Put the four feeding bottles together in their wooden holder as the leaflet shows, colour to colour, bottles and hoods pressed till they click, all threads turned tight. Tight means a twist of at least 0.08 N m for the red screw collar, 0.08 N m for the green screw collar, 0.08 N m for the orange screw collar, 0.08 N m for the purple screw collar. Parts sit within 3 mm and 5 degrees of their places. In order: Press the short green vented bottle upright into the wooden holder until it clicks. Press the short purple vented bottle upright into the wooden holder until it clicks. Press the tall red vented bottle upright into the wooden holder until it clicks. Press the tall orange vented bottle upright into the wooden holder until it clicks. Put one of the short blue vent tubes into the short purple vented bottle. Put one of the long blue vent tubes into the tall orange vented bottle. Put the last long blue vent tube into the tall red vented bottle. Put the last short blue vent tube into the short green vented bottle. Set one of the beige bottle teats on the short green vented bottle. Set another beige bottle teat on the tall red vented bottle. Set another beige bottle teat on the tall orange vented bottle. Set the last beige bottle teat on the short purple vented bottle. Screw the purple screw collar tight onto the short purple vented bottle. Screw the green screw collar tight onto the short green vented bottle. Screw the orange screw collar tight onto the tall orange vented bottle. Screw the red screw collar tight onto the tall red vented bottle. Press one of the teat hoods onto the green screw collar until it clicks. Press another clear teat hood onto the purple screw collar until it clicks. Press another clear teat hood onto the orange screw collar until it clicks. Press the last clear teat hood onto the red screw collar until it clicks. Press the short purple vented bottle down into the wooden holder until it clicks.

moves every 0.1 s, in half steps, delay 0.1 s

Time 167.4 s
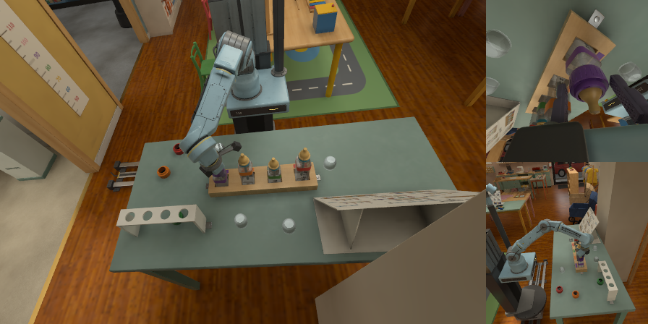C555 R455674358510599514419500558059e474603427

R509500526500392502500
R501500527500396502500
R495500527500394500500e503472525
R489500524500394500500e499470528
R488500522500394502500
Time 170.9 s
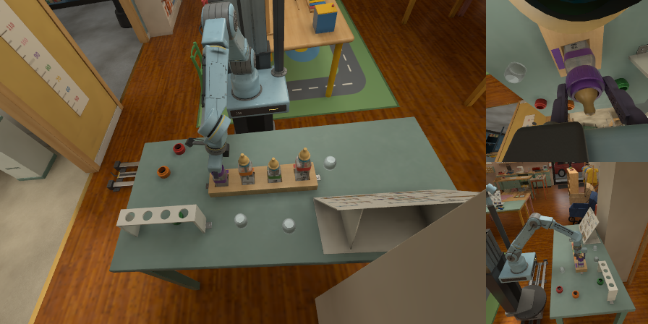C555 R450674368482598504479500402049e469590439

R519506485498612500500e529532467
R516506483500612500500
R514506480500610500500
R509506477500610500500
R505506476500612500500
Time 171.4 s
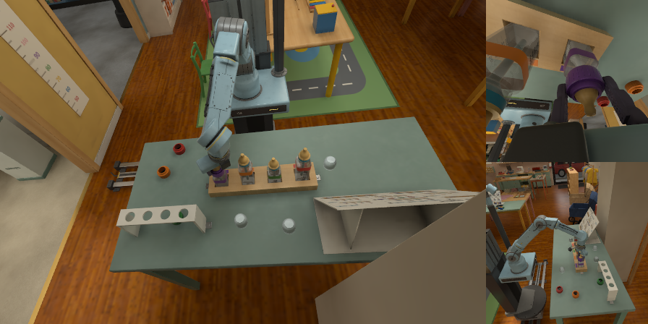C555 R455674365494598517405499469049e475599431

R499506475498610500500
R492506476498608500500
R488506477500610500500
R486506479500610500500
R481506482498610500500
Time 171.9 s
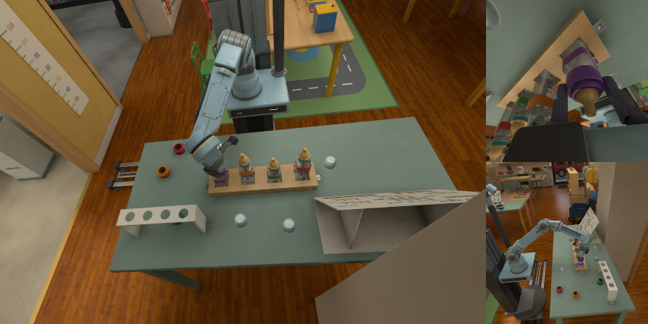C555 R454675359510599514419499558049e475604427

R478506488498610500500e517506495
R477506491498612500500
R476506495500610500500
R475506501500610500500
R476506506498610500500
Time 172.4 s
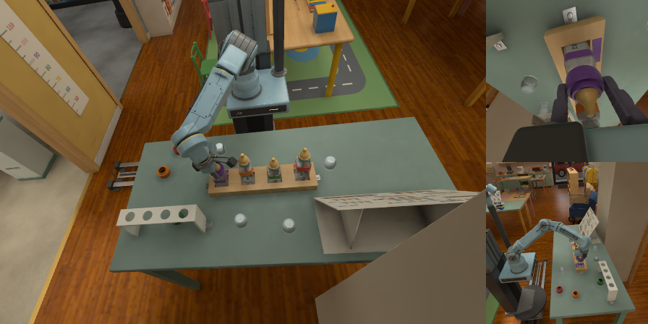C555 R449675356517599499509500600049e479605426

R480506510498610500500
R483506515500608500500e561512500
R486506518500608500500
R490506520500612502500
R494506521500612500500
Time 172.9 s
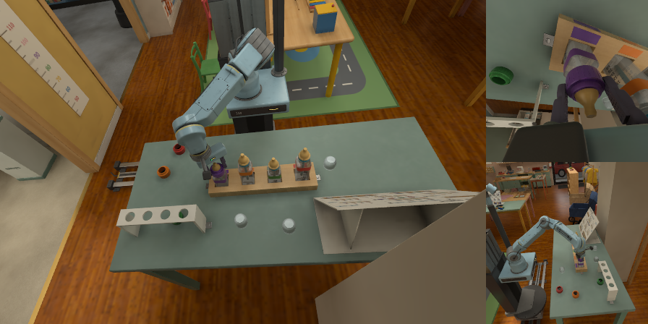C555 R444675360506598484594500533049e497608427

R498506522500612500500
R504506521500610500500e573562490
R508506520500608500500
R511506516502596500500
R512506511502578500500
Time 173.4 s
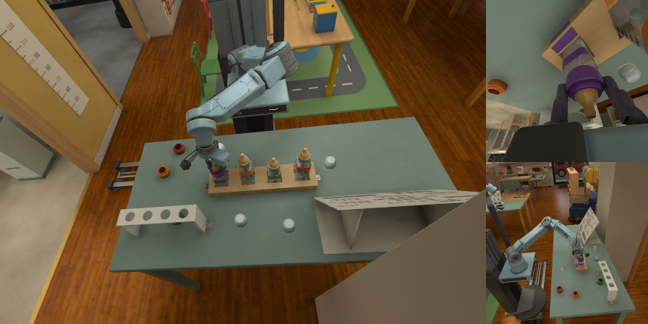C555 R444675365491598485583500444049e511619426

R509504506500550500500
hold
R502504500
hold
R502504500500504500510
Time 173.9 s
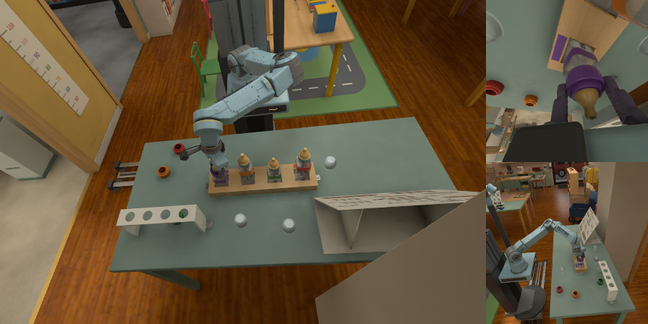C555 R446676367485598490558500419049e516626425

hold
hold
hold
hold
hold
R499478504
